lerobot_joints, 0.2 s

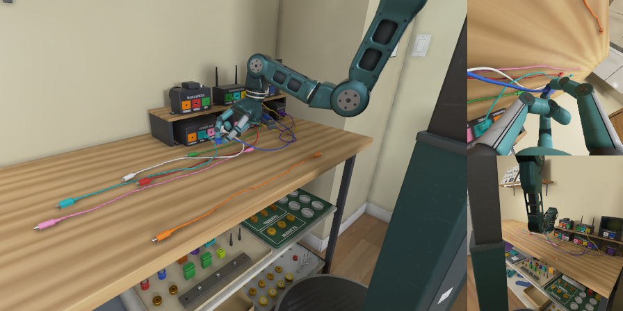R joints -35 8 103 5 -105 -63, 352 316 87, -8 73 -68, -16 66 73, 27, tips 0 30 107, 16 9 152, -16 9 152. Torso joints 769. Base. Camera -311 623 370, 81 -41 -42, -45 -89 1
{"j1.pos": -34.8, "j2.pos": 8.2, "j3.pos": 103.4, "j4.pos": 5.0, "j5.pos": -105.0, "j6.pos": -63.5, "grip.pos": 19, "thumb_x.pos": 0.0, "thumb_y.pos": 29.6, "thumb_z.pos": 106.8, "index_x.pos": 15.5, "index_y.pos": 9.0, "index_z.pos": 151.7, "middle_x.pos": -16.0, "middle_y.pos": 9.2, "middle_z.pos": 151.9, "t1.pos": 769.5, "forward.pos": 0.0, "left.pos": 0.0, "turn_left.pos": 0.0}

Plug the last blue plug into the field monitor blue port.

{"j1.pos": -27.2, "j2.pos": 8.5, "j3.pos": 107.8, "j4.pos": 5.2, "j5.pos": -106.8, "j6.pos": -61.4, "grip.pos": 9, "thumb_x.pos": 0.0, "thumb_y.pos": 29.6, "thumb_z.pos": 106.2, "index_x.pos": -4.0, "index_y.pos": -1.8, "index_z.pos": 140.0, "middle_x.pos": 2.7, "middle_y.pos": -1.0, "middle_z.pos": 140.8, "t1.pos": 769.5, "forward.pos": 0.0, "left.pos": 0.0, "turn_left.pos": 0.0}
